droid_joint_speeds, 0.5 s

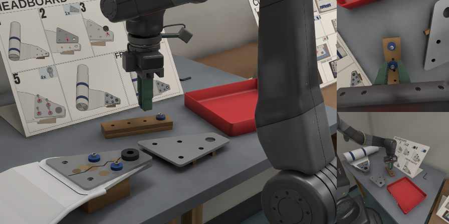R joints -21 21 89 0 70 -61, 483 90 64, 0 0 -100, -99 15 0, 19. Torso joints 319. Base. Camera -519 575 530, 81 -43 -40, -47 -88 1

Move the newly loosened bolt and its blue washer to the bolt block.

[-0.01, 0.06, 0.09, 0.00, -0.15, 0.01, 1.00, 0.000, 0.000, 0.000, 0.000]
